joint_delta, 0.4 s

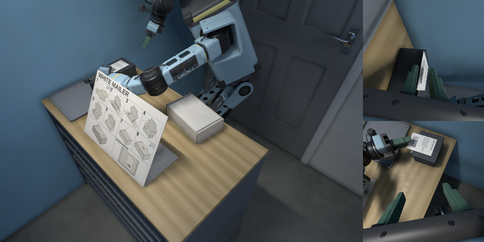R joints 151 -6 -94 103 100 -91 123, 375 84 249, 42 -14 -89, -28 -96 2, 76. L joints 99 28 -91 57 -14 64 -24, 600 52 82, -11 -97 -20, -22 -17 96, 22. Torso joints 403. Base. Camera 335 1248 836, -7 -70 -71, -99 12 -2

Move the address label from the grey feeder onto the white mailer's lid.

L500500500501500500500487 B500500500
